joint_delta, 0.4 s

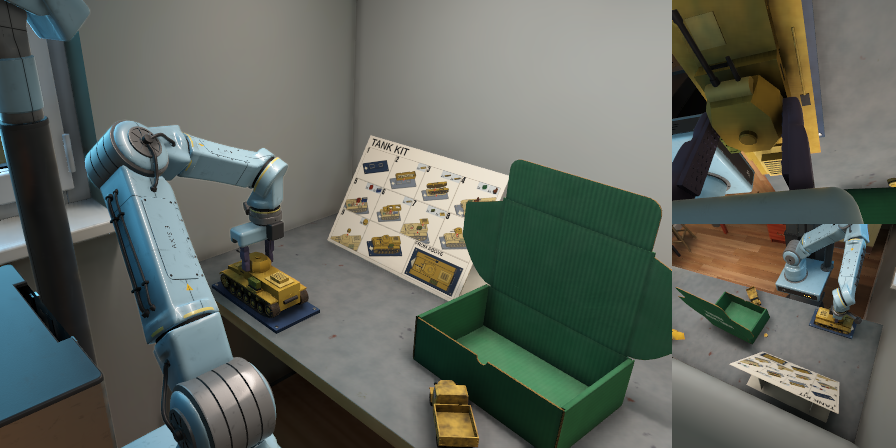R joints 91 -47 113 100 -110 -79 -61, 404 370 90, -1 0 -100, 100 0 -1, 49. Torso joints 430. Camera -233 -529 663, 62 67 -41, 73 -68 1

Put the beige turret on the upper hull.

R501497502499503502498497
